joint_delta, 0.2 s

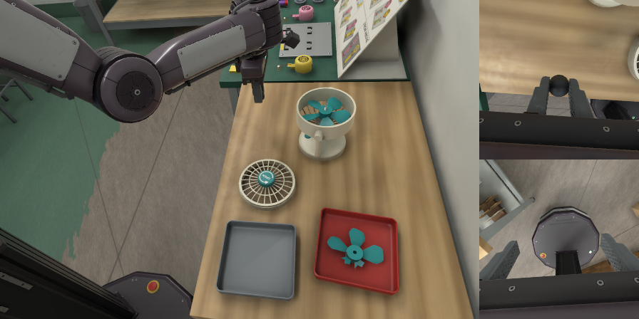R joints 1 -1 -39 94 1 -95 38, 375 21 935, 0 0 -100, 0 -100 0, 110. L joints 15 27 83 57 65 -77 61, 119 699 909, 0 0 -100, 48 -88 0, 25. Torso joints 930. Base. Camera 518 230 1436, -46 41 -79, 78 61 -14

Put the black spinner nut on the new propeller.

R500500500499500501500500 L481529381504600405626476 B500500500
